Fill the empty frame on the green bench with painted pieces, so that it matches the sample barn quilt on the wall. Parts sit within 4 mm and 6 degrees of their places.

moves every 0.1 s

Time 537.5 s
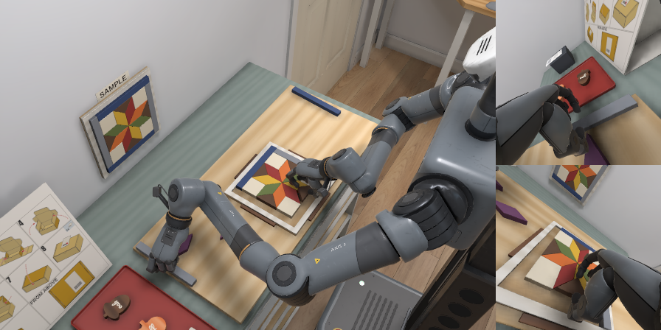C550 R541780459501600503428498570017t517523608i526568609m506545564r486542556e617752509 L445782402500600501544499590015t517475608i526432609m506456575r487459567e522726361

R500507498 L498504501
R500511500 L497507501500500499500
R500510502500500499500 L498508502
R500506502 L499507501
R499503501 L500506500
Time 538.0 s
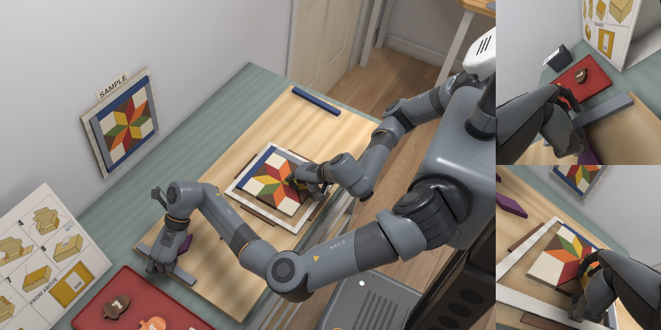C550 R541784460503600504429499570017t517523608i526568609m506545564r486542556e617752507 L444785402501600501544499590015t517475608i526432609m506456575r487459567e522727363

R499501501t501506498i500494498 L501504499t500497500i500503500
Rt500502499i500498499 Lt500495500i499505500
Rt500499500i500501500 Li499505500
Rt500498500 Li499505500
Rt500497500i500502500 Li499505500
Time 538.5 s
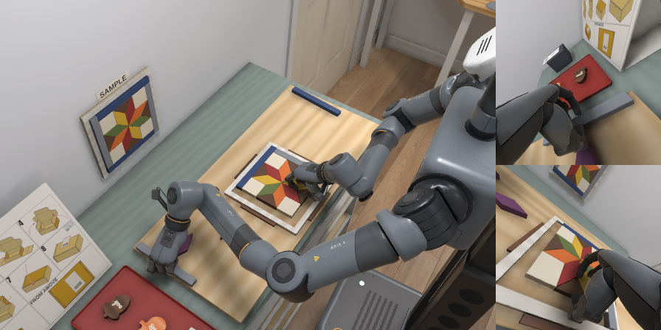C550 R540784460502600504429499570018t517522608i526568609m506545564r486542556e617752508 L444785402501600501544499590007t517470607i525438609m506456575r487459567e522727363

Ri500504500m500499504r500499503 Lt500499501i499505500
Rm500500506r500499505 Lt500502500i500502499
Rm500500506r500500506 Lt501499499i500503498m500500499r500500498
Rt500501500m500500506r500499506 Lt501495497i500505496m500500497r500500497
Rm500499505r500499505 Li500506497
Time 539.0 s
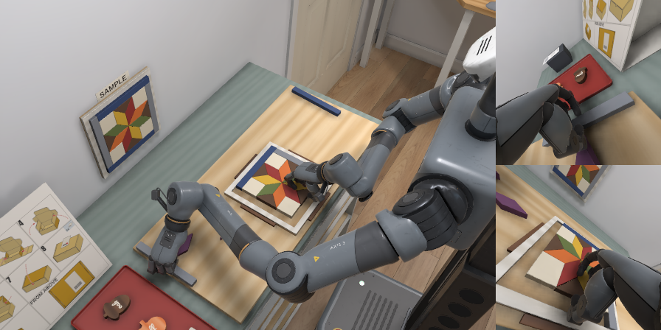C550 R540784460502600504429499570021t517520608i526572609m506544572r487541564e617752508 L444786402501600501544499590007t517471607i525439609m506456573r487459564e522727363

R500499500 Lt501493498i499507497m500500497r500500497
R500495500t500500499m500500502 L500498500t501494498m500500497r500500497
R500490501t500503499i500497499r500500501 L500495500m500500497r500500497
R501489508500497500500t500502499i500498499 L500490500t501495498m500500497r500500497
R503490517500493500500t501504499i500496498m500500498r500500499e509491521 L501486500t501497499i500504498m500500497
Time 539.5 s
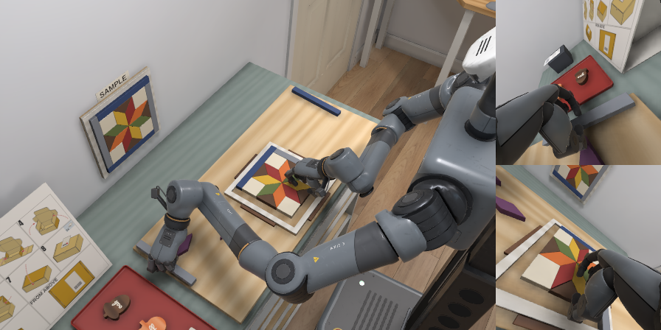C550 R541781462503600504427499568017t517523607i526570608m506544575r487540566e617751509 L444783402501600501544499590006t517471607i525440609m506456568r487459560e522727363

R506493529500488500500t500501500i500500501m500500501r500500501e520484533 L504482503500505500500m500500497r500499498
R508495539500484500500i500498500m500500499r500500499e532478541 L508481507500511500500
R509498547499480500500i500499501m500500501r500500501e543470545 L513485510500519500500
R510500552499478500500i500498500e550462544 L517491514500525500500
R510500553499478500500t501504499i500496499m500500499r500500499e551455538 L521496516500530500500m500500501
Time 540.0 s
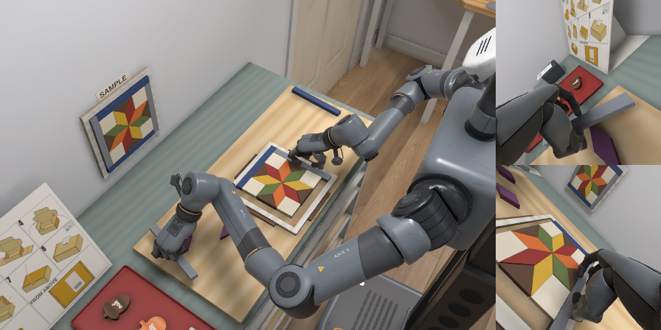C550 R545779486502600504408500540015t517524607i526567609m506544575r487540567e636738530 L451776407500600500570500571007t517471608i525440609m506456566r487458559e523724354

R510499553499478500500t500501500i500501500m500500501r500499500 L523498518500534500500t501496498m500499500
R510500553499477500500i500501500m500500501r500500501 L524500518501535500500t501495498i500505498m500499499r500499499
R510500554499477500500m500500501r500500501 L524500519501535499500i499506497m500499498e509487473
R509500554499478500500 L524500519501535499500t501494498r500499499
R508500554499478500500 L524500519501535500500t501493497i499507496r500500499
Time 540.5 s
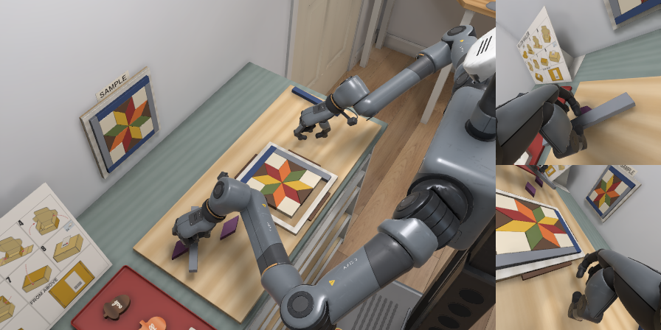C550 R551779514501600503400501498014t517525607i526568609m506544575r487540567e657710541 L464776417500600500599500514007t517471608i525440609m506455564r486457558e528719340

R508500552499479500500 L523500518501534500500m500500499
R508500550499480500500 L521500517501532499500t502492497i500508496r500500499
R508500548499482500500 L520500516501530499500
R508500546499482500500 L519500515501529500500
R508501546500481500500 L519500516501529500500e501486493
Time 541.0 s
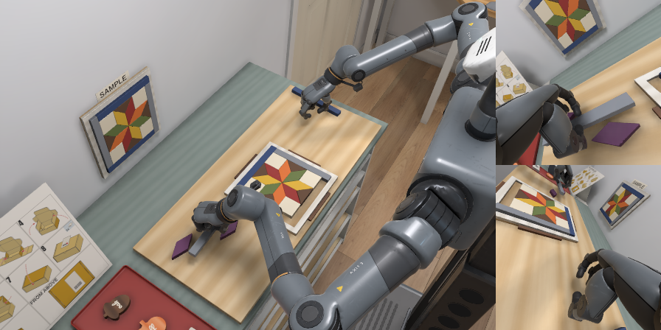C550 R555779541500600502407500464014t517525607i526568609m506544575r487540567e658693543 L476776426500600500590500457007t517471608i525440609m506455563r486457556e531713332

R508502548499480500500 L521499517500531500500
R508504548499479500500 L523499519500534500500
R507506542499481500500 L523500520501535499500
R506507532499486499500 L523499520501535499500
R504507520499491499500 L524499519501535499500
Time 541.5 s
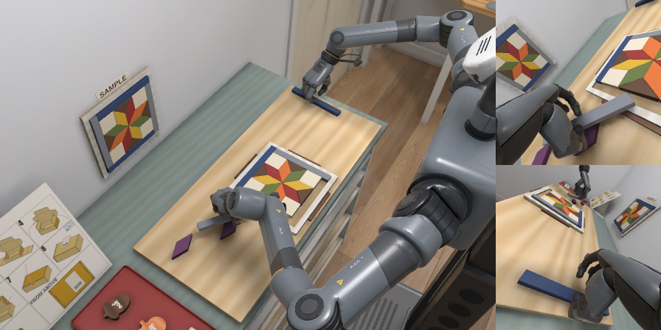C550 R559782562499600499423499437014t517525607i526568609m506544575r487540567e651700544 L489776436500600500548500412007t517471608i525440609m506455563r486457556e529707331

R502505510500495500500 L524499519500536500500
R501503504 L523500519500536500500
L524501520501535499500
L524502520501535499500
L523504519500534499500
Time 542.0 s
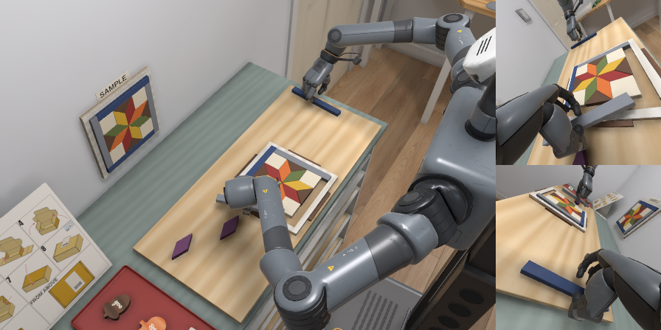C550 R559783564499600499425499434014t517525607i526568609m506544575r487540567e649702544 L503777445499600501484500401007t517471608i525440609m506455563r486457556e523704339

L520504517500529499500
L515504513500522500500
L509503508500514500500
L505502503500507500500i500507497
L503501501t501494498i499505498
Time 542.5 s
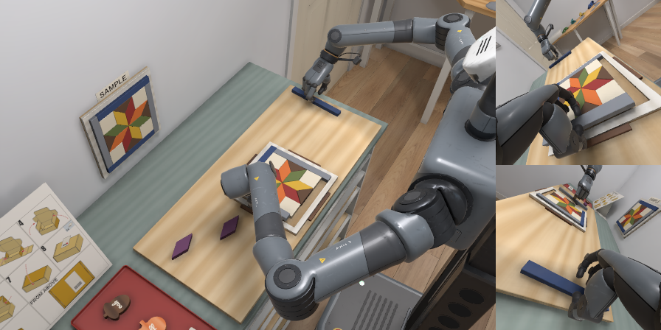C550 R559783564499600500424499434014t517525607i526568609m506544575r487540567e649702544 L508778450500600501456501410007t517471608i525440610m506455563r486457556e520709347

Lt501496498i499504498m500500501r500500501
L500500500m500501502
Lr500501502
Lm500500502
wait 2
L502501499
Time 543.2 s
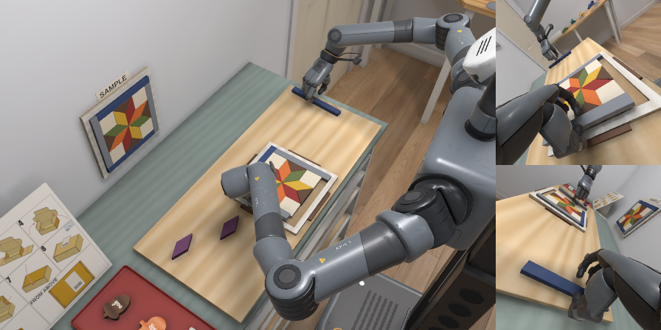C550 R559783564499600500424499434014t517525607i526568609m506544575r487540567e649702544 L509779450500600501456501410007t517471607i525440610m506455566r487458558e520709348

L503502499500499499500
L502505500
L501507500
R500503500 L501507501
R499507500 L501504502
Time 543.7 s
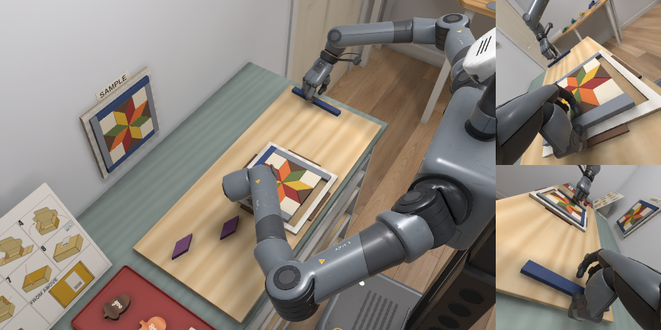C550 R559784564499600500424499434014t517525607i526568609m506544575r487540567e648702544 L510782450501600501457501410007t517471607i525440610m506455566r487458558e520710348

R499509500
R500508499 L500500501
R500506500 L500502500
R500503500t500502500i500498500 L500505500t501497499i500503499r500500501
Rt500505500i500496500 L500505500t500499500i500501500r500500501
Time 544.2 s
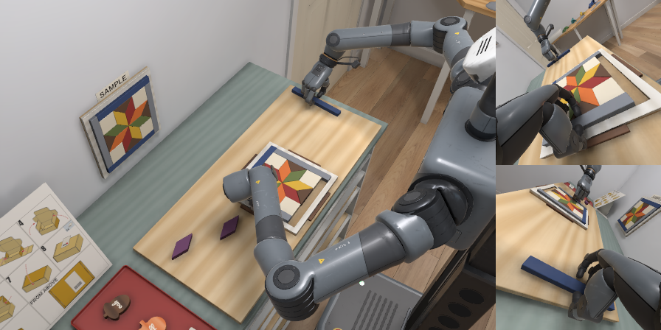C550 R559787563499600499425499434013t517526607i526567609m506544575r487540567e647704544 L510783451501600501457501410007t517471607i525440610m506455566r487458559e520711348

Ri500496500 Lt500501500i500499500r500500499
Ri500496500 Lt500502500i500498500r500500499
Ri500496500 Lt500502500i500497500
R500500500t500498500i500496500 Lt500503500i500496500
Rt500498500i500499500 Lt500501500
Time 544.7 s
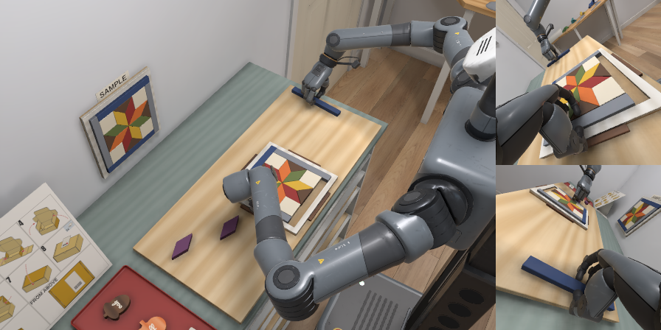C550 R559787563499600500425499434008t517528607i525561609m506544575r487540567e647704544 L510783451501600501457501410011t517474608i525437609m506455566r487458558e520711348

Rt501502499i500498499m500500498r500500498
Rm500500497r500500497 L501499500t500499500i500498501
R500498500t500504499i500497499m500500497r500500497 L501495500
R500494500m500500497r500500497 L499490499500499500500t500502500i500496500m500500501r500500501
R500489500i500496498m500500497r500500497 L495488494500496500500t500508501i501491499m500501504r500501504
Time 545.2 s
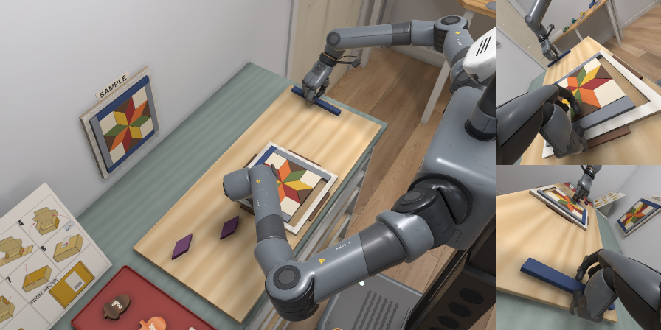C550 R559785564499600500424499434007t517529607i525561609m506544571r487540563e648704544 L509781451501600501458501409014t517475608i526433610m506455567r487458559e520710348

R500485499t501505499i500495498m500500497e503489501 L491489486500492500500t500510501i501489499m500500505r500501505e504486486
R499481491500502500500i500494497m500500497r500501498 L485487477500486500500t500509501m500500505r500501505e508480477
R498479483500506500500t501506498m500500497r500501498 L478483469500480500500t500504500m500500504r500501504e513475470
R497483472500510500500t501508497i500493497m500500497r500501497 L474479462500476500500m500501503r500500503
R497488462500514500500m500500497 L473476458500474500500t501500499r500500502
